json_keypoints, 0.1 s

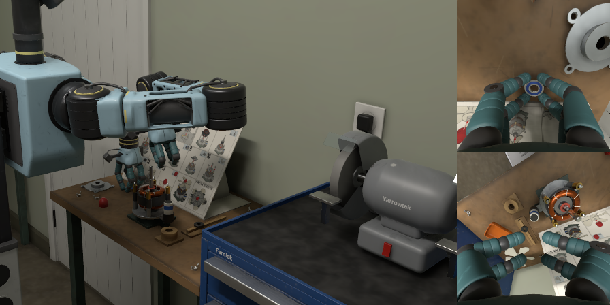R 350 -124 180, 14 -5 -99, 41 91 1, 21, tips 19 -18 109, 19 18 109, -19 18 108, -19 -18 109. L 424 165 15, 0 0 -100, -1 100 0, 8, tips 19 13 131, 19 -12 131, -19 -13 131, -19 15 131. Base. Camera -509 -1252 705, 66 68 -32, 73 -68 3
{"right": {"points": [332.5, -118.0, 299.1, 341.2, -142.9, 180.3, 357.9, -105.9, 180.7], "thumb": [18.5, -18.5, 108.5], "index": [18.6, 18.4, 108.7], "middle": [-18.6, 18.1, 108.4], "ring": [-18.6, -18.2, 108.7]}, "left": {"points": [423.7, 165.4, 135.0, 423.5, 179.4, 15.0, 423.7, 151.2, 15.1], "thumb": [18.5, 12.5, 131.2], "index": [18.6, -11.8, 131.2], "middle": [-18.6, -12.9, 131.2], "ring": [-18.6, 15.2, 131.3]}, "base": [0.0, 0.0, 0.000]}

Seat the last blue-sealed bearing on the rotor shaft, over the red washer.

{"right": {"points": [322.9, -188.9, 295.4, 333.6, -209.3, 176.0, 336.6, -169.7, 176.1], "thumb": [18.5, -18.5, 109.5], "index": [18.6, 18.4, 109.7], "middle": [-18.6, 18.1, 109.4], "ring": [-18.6, -18.2, 109.7]}, "left": {"points": [423.5, 164.9, 132.2, 423.1, 175.9, 12.1, 423.2, 152.7, 12.2], "thumb": [18.5, 9.9, 131.0], "index": [18.6, -9.6, 131.0], "middle": [-18.6, -10.4, 130.9], "ring": [-18.6, 11.2, 130.9]}, "base": [0.0, 0.1, 0.000]}
